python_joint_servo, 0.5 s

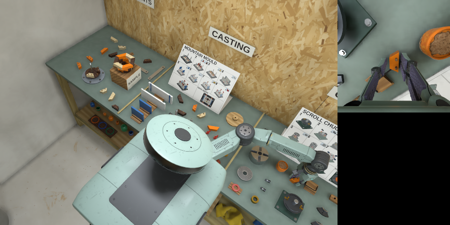R joints 17 100 87 66 83 97 138, 630 -486 26, 0 0 -100, 66 75 0, 34. Torso joints 605. Base. Camera -249 -206 1318, 49 34 -81, 62 -78 5
arm.servo_j([0.292, 1.737, 1.514, 1.157, 1.445, 1.691, 2.407])
arm.gripper.move(0.034)
torso.move(0.605)
base.move(0.000, 0.000, 0.000)

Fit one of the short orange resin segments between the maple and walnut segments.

arm.servo_j([0.292, 1.735, 1.515, 1.159, 1.446, 1.689, 2.406])
arm.gripper.move(0.012)
